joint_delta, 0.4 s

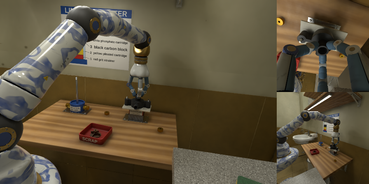R joints 36 42 1 61 -1 77 82, 525 -337 125, -1 0 -100, -45 -89 0, 20, tips 0 -18 145, 15 8 145, -17 9 145. Torso joints 454. Base. Camera -298 -274 414, 95 -7 -32, -5 -100 7

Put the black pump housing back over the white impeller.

R500499500501500499500510t500495500i506504501m496502501 B500500500
